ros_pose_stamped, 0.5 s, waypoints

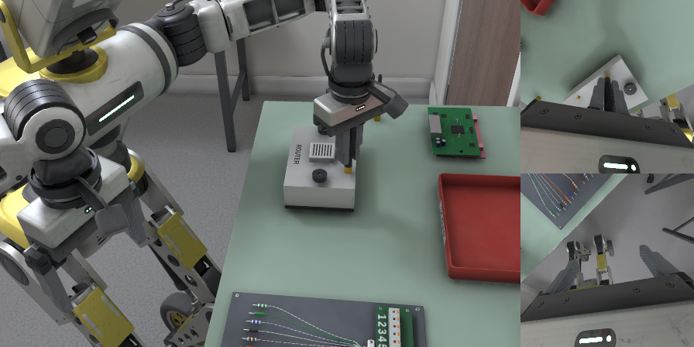R 301 -221 213, 0 0 -100, 0 -100 0, 110. L 393 223 98, 0 0 -100, -41 -91 0, 12. Base. Camera 733 -459 725, -46 60 -66, 82 56 -7
right_pose: {position: {x: 0.3010, y: -0.2210, z: 0.2126}, orientation: {x: -1.000, y: 0.000, z: 0.000, w: 0.000}}
right_gripper: {position: 0.1100}
left_pose: {position: {x: 0.3934, y: 0.2233, z: 0.0983}, orientation: {x: 0.977, y: -0.212, z: 0.000, w: 0.001}}
left_gripper: {position: 0.0116}
base: {forward: 0.0000, left: 0.0000, turn_left: 0.000}

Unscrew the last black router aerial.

left_pose: {position: {x: 0.3933, y: 0.2231, z: 0.0983}, orientation: {x: 0.972, y: 0.234, z: 0.001, w: 0.001}}
left_gripper: {position: 0.0079}
base: {forward: 0.0000, left: -0.0001, turn_left: 0.000}
